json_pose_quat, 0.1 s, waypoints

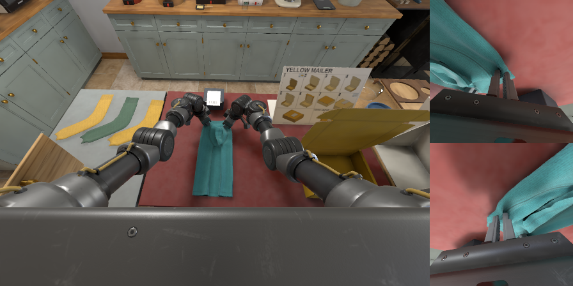R 651 -64 18, 17 27 -95, -85 52 -1, 8. L 668 42 18, 16 -28 -95, 88 48 1, 8. Base. Head 0 60. Camera 115 0 745, 50 0 -87, 0 -100 0
{"right": {"position": [0.651, -0.064, 0.018], "rotation": [0.141, -0.484, 0.860, 0.076], "gripper": 0.008}, "left": {"position": [0.668, 0.042, 0.018], "rotation": [0.140, 0.502, 0.850, -0.079], "gripper": 0.008}, "base": [0.000, 0.000, 0.000], "head": [0.000, 1.048]}

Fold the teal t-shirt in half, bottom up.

{"right": {"position": [0.649, -0.064, 0.012], "rotation": [0.137, -0.484, 0.861, 0.078], "gripper": 0.005}, "left": {"position": [0.666, 0.041, 0.012], "rotation": [0.134, 0.499, 0.852, -0.081], "gripper": 0.005}, "head": [0.002, 1.048]}
